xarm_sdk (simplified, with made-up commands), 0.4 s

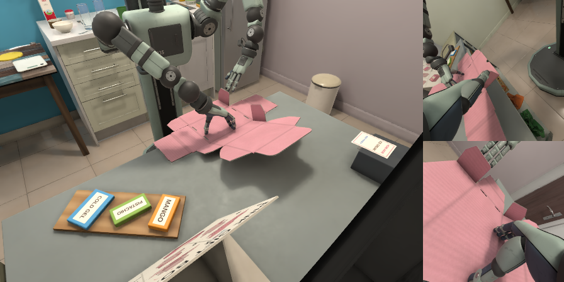R 535 23 832, 11 1 -99, 10 99 2, 81, tips 13 -11 102, 18 90 104, 3 91 105, -11 90 102. L 347 240 883, -5 18 -98, -27 94 19, 24, tips 47 -87 62, 22 -118 85, 4 -129 85, -14 -119 86. Base. Camera 1153 -326 1379, -68 35 -65, 47 88 -3
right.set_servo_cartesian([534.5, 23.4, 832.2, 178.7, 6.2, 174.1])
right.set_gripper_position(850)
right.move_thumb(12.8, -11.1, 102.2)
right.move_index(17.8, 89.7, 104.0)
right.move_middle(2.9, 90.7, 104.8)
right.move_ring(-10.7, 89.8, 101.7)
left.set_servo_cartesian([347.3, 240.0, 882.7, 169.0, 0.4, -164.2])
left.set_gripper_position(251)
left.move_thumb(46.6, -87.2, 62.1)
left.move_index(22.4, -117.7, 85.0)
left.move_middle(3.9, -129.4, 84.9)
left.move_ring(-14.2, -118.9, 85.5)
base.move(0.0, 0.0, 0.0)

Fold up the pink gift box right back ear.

right.set_servo_cartesian([533.6, 20.2, 815.8, 180.0, 5.2, 174.3])
right.set_gripper_position(780)
right.move_thumb(11.3, -5.6, 103.3)
right.move_index(18.3, 89.6, 104.1)
right.move_middle(4.1, 81.7, 107.2)
right.move_ring(-10.6, 89.9, 101.6)
left.set_servo_cartesian([425.7, 215.7, 905.0, 174.1, 0.0, -164.8])
left.set_gripper_position(252)
left.move_thumb(45.9, -87.5, 62.2)
left.move_index(22.8, -120.3, 81.5)
left.move_middle(3.9, -128.8, 85.8)
left.move_ring(-14.3, -121.3, 82.0)
base.move(-0.1, 0.2, 0.0)
